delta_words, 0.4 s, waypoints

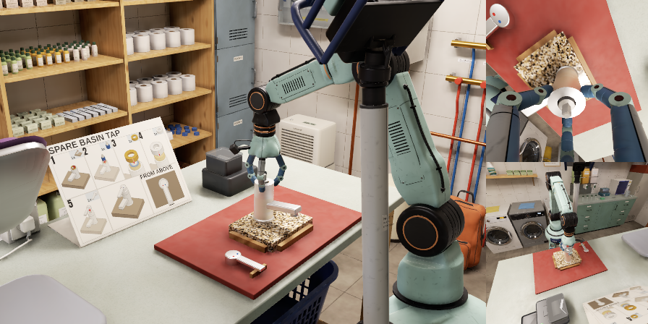R 66 612 1382, 1 100 0, 20 0 98, 49, tips 0 -33 145, 27 16 145, -29 17 146. Base. Camera 773, 0 37 93, 100 -1 0

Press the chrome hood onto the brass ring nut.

R up 2 tipaway 0 close 19t500499500i499500500m501500500 B500500500
